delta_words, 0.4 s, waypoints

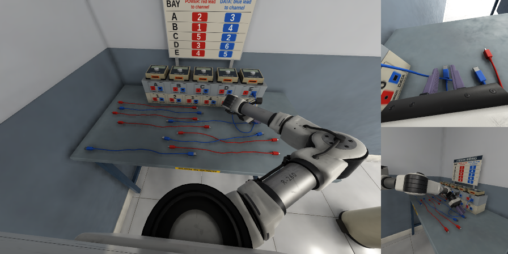R 367 506 485, 80 59 10, 13 -1 -99, 28. Base. Head 5 50. Camera 544, 0 76 64, 100 0 0

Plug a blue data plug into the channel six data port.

R right 1 down 5 away 1 tipaway 1 cw 5 B500500500
